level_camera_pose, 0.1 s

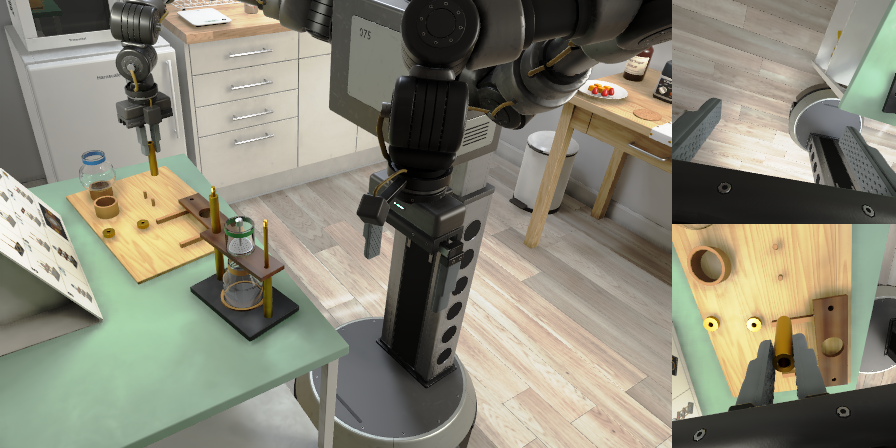R -404 629 1192, 0 100 0, 71 0 70, 17. L 104 440 537, 0 100 0, -61 0 79, 110. Base. Camera 820, 3 57 82, 100 -5 0
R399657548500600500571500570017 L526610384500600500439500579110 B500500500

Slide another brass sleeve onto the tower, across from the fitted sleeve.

R407651538500600500571500570000
